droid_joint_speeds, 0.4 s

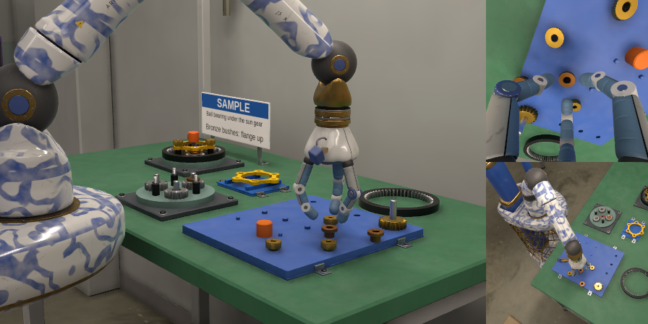R joints 25 38 -6 96 5 47 -120, 493 -241 884, 0 0 -100, 5 100 0, 40, tips 0 -28 146, 24 14 146, -24 14 146. Torso joints 528. Base. Camera -350 -1003 1223, 63 74 -22, 76 -65 0

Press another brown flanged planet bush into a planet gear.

[0.01, 0.03, 0.00, 0.00, 0.00, -0.02, 0.00, 0.72, 0.000, 0.000, 0.000, 0.000, 0.000, 0.000, 0.000, 0.000, 0.000, 0.000, 0.000, 0.000, 0.000]
